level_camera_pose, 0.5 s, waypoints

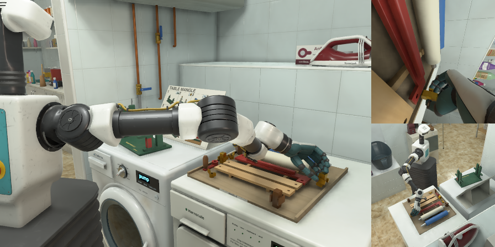R 426 405 818, 49 64 -59, 77 0 64, 23, tips 15 28 124, 22 67 126, 4 64 126, -13 59 121, -28 62 110. Base. Camera 1306, -1 26 97, 100 2 0
R606601454549564441577500564023t500500500i500500500m500500500r500500500l500500500 B500500500

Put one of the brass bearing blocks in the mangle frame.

R606569454549565442577499564008t501518495i499486496m500495498r500499500l500501500
